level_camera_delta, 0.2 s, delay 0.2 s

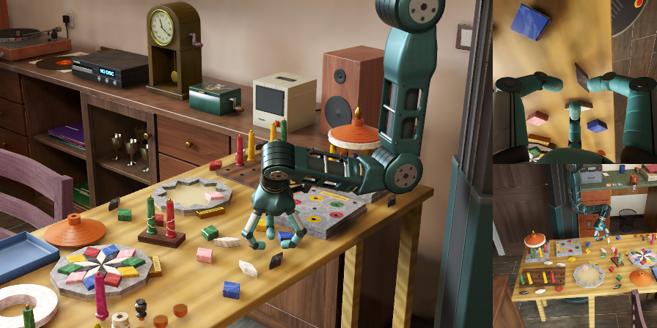R 57 733 1368, 0 100 2, 7 2 -100, 40, tips 0 -28 136, 25 14 136, -24 14 137. Base. Camera 1615, 0 37 93, 100 0 0

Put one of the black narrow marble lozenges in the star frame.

R505511490499498500501t500500500i500500500m500500500
